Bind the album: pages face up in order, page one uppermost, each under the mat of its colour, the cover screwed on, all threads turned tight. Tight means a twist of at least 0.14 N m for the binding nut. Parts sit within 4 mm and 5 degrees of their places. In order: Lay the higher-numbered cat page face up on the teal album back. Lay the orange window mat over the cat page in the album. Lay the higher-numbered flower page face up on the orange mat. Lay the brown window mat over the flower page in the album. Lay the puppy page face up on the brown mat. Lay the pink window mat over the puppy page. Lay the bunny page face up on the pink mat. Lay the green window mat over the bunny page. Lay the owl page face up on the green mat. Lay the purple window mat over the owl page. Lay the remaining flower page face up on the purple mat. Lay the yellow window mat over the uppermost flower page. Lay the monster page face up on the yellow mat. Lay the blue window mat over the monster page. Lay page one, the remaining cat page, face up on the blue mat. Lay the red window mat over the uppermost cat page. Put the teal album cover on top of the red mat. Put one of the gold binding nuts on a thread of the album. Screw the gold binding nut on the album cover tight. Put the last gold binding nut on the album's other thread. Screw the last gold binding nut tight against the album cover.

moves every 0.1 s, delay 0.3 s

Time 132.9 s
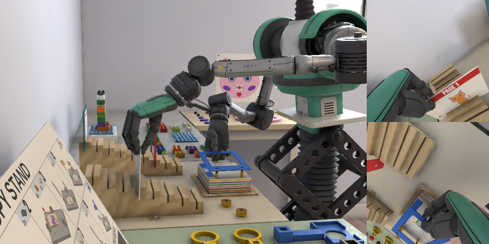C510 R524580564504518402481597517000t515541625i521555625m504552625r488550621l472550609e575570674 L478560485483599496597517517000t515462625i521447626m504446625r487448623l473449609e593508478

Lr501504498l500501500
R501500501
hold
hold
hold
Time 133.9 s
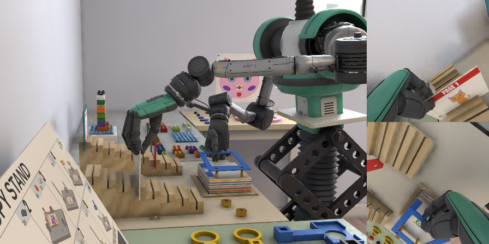C510 R524579565504518402481597517000t515541625i521555625m504552625r488550621l472550609e575570674 L478560485483599496597517517000t515461624i521448626m504447625r488447622l473450609e593508478

R500486501
R500490501
R500494502
hold
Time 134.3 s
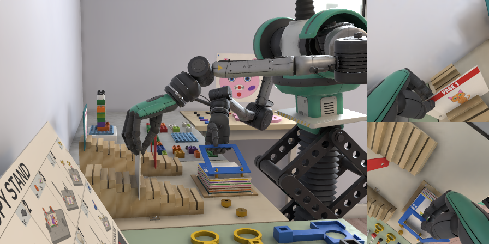C510 R524574564504518402481597517000t515541625i521555625m504552626r488550621l472550609e573569673 L478560485483599496597517517000t515461624i521448626m504447625r488447622l473450609e593508478

hold
hold
R500503502
R499506502499499500500
R499509503499499501500
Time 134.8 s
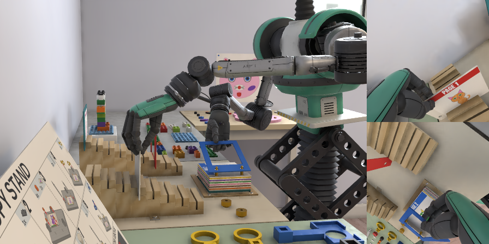C510 R524573564504518402481597517000t515541625i521555625m504552626r488550621l472550609e573569672 L478560485483599496597517517000t515461624i521448626m504447625r488447622l473450609e593508478

R499510503499499501500
R500511503
R500512503
R500510503
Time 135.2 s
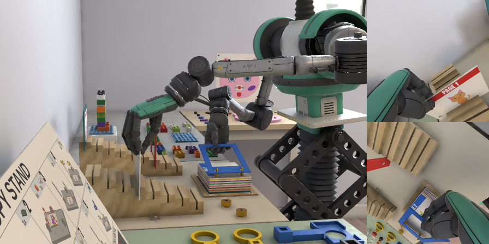C510 R524576565505517402480597515000t515541625i521555625m504552626r488550621l472550609e574569673 L478560485483599496597517517000t515461624i521448626m504447625r488447622l473450609e593508478

R500508502 L500500500
R500505501
Li500507497
hold
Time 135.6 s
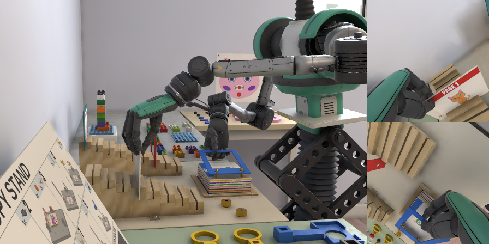C510 R524580565505516401480597515000t515541625i521555625m504552625r488550621l472550609e576569675 L478560485483599496597517517000t515461624i521448626m504447625r488447622l473450609e593508478

hold
R500501499502500500500t501516494i499490497m501494497 L500495500501502498500t502483494i499508497m501504498
R500501498505500499500t501513495i499492497m501496497 L500488500502505495500
R500501499509502497500t500504499i500497499m500499499r500499500 L498477499503509492500
R500500501512504495500t500499500i500501500m499501500r500501500l500501500 L500470501505511490500i499510496
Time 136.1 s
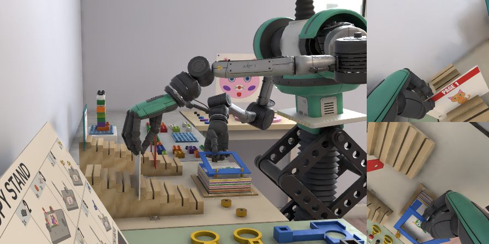C510 R524581565505517402480597516000t515541625i521555625m504552625r488550621l472550609e575570674 L478560485484599496597517516000t515460624i521447626m504447625r488447622l473450609e593507478

R500500501514505493500t500499500i500501500m499501501r500502500l500502500 L507468513505508488500
R500501501515505493500t500498499i500502499m500502500r500503500l500503500 L517472526504504486500
R499502504510503495500t500498500i500502500m500503500r500503500l500503500 L523481536503501484500
R499504508t500494500i500505500m500506500r500506500l500506500e496498504 L526490540503499482500
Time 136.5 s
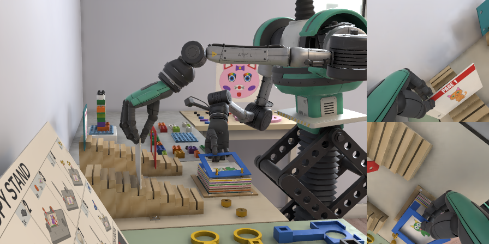C510 R524582565503530405486595530000t516539625i521556626m504553625r488551622l472551609e571570668 L479550486496600504600504505000t515460624i521446626m505447625r488449621l473450609e588505479

R499507511t500496500m500505500r500506500l500506500 L527495543503499481500
R497505513499500501500i500502500m500502500l500506500 L527496543504500481500r500501500
R495495514497499504500t500497500i500502500m500503500r500505500l500507500 L527497542504500481500e485495505
R493482512494498508500i500501500 L526497541503499481500
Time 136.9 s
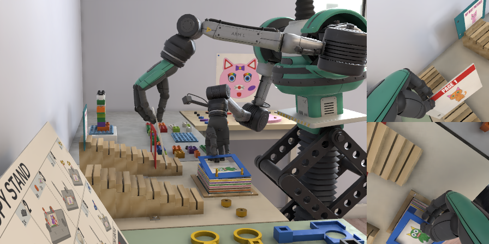C510 R523584567501541409493591541009t515535625i521560625m504558626r488556622l472556609e569569668 L489543501520598509598480503000t515460624i521447626m505447624r488449621l473450609e584503480

R493477508492497512500 L525497539503499482500
R492477503491497514500 L523498535503500484500
R491478499490496514500 L518499526502500488500
R491479498489496515500 L512499518501500491500
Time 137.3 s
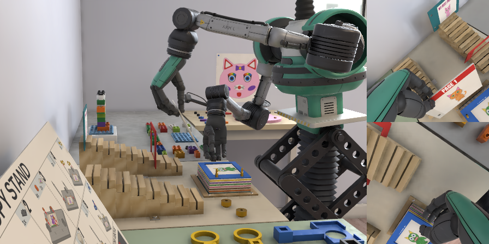C510 R521580573500536407485592535014t515532625i521562625m504561626r488562622l473564609e571568674 L501542519545588514589454501000t515460624i521447626m505447624r488449622l473450609e578502483

R491479497489497515500 L506500509
R492479497490497515500
R492479497490497515500e502497512 L500500500
R492480498489497515500
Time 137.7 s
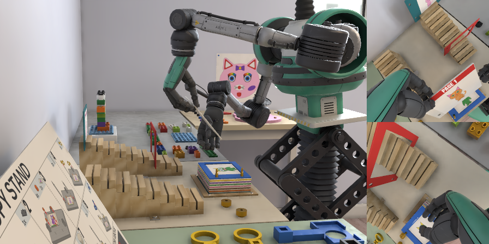C510 R517570572499521402463591520015t515532625i521562625m504562626r488562622l472564609e572567679 L509541530559579516580440500000t515460624i521447626m505447624r488449622l473450609e574502484

R491479498489497515500 L500499500501500500500
R491480498490497514500
R491480497490497514500
R492482497490497513500
